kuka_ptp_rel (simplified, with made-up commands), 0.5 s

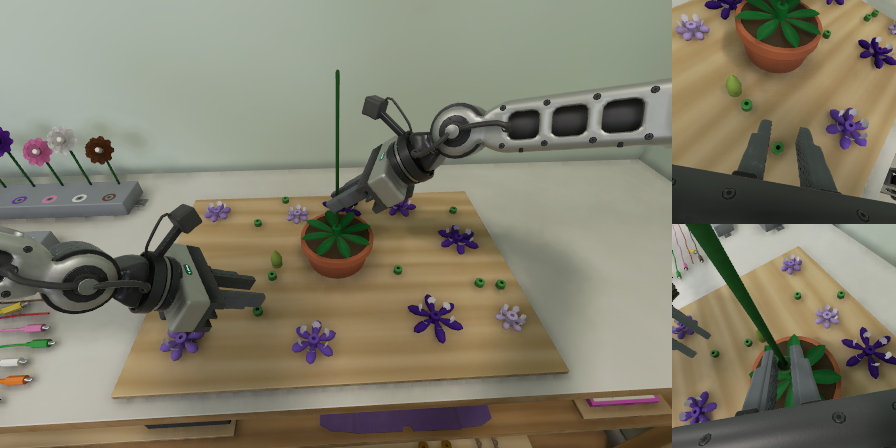R joints 103 48 -118 101 -62 25 -29, 524 -98 142, 35 66 -67, 88 -47 0, 14. L joints 113 33 -147 115 -58 -6 -27, 430 52 68, 28 -69 -67, -93 -38 0, 26. Torso joints 341. Base. Head -11 42. Camera 122 -16 461, 73 -14 -67, -19 -98 0

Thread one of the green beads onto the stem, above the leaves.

R: PTP_REL {A1 -4.99, A2 -0.82, A3 0.06, A4 -1.71, A5 -0.82, A6 -3.04, A7 -2.51}
R: GRIP(29.3)
